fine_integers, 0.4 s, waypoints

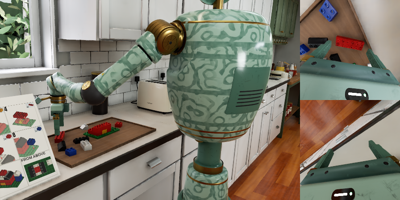R 436 -366 985, 0 0 -100, 0 100 0, 110. L 414 528 970, 1 -1 -100, 94 -35 1, 110. Base. Camera -778 763 1374, 84 -50 -22, -50 -86 4
43631,-36606,98537,0,-31412,-1,11000,41410,52849,96986,25704,17899,-6,10955,0,0,0

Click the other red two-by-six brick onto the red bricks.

43620,-36620,98535,0,-31414,-2,11000,41298,52853,93721,25576,18128,26,10955,10,-15,-1
